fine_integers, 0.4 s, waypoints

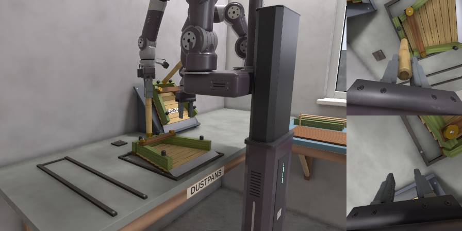R 301 -44 135, 0 0 -100, 37 93 0, 44. L 341 177 259, 0 1 -100, -84 55 0, 27. Base. Camera -456 922 388, 64 -74 -20, -75 -66 0
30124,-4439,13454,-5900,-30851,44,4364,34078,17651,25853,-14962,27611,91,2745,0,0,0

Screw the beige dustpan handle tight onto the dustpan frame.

30141,-4447,13446,-5900,-30852,54,4364,34088,17659,25871,-1228,31400,50,2136,-6,-6,0
